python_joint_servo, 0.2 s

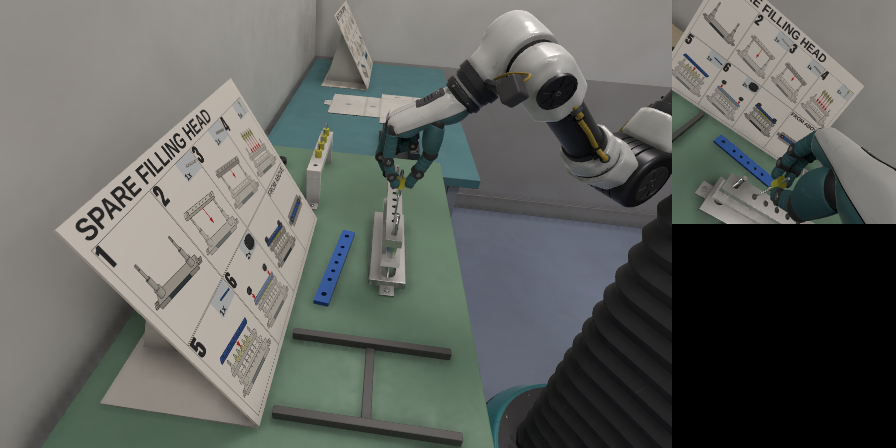R joints 23 2 105 -16 -92 25, 521 -291 173, 5 0 -100, 86 -50 5, 5, tips 15 37 125, 24 58 125, 6 57 125, -10 43 56, -22 42 51. Torso joints 436. Base. Camera 834 154 470, -34 -73 -59, -92 39 6
arm.servo_j([0.400, 0.030, 1.838, -0.284, -1.606, 0.431])
arm.gripper.move(0.005)
arm.move_thumb(0.015, 0.037, 0.125)
arm.move_index(0.024, 0.058, 0.125)
arm.move_middle(0.006, 0.057, 0.125)
arm.move_ring(-0.010, 0.043, 0.056)
arm.move_little(-0.022, 0.042, 0.051)
torso.move(0.436)
base.move(0.000, 0.000, 0.000)

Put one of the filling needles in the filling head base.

arm.servo_j([0.397, 0.030, 1.835, -0.284, -1.598, 0.433])
arm.gripper.move(0.000)
arm.move_thumb(0.015, 0.048, 0.121)
arm.move_index(0.023, 0.052, 0.123)
arm.move_middle(0.006, 0.052, 0.123)
arm.move_little(-0.022, 0.042, 0.050)
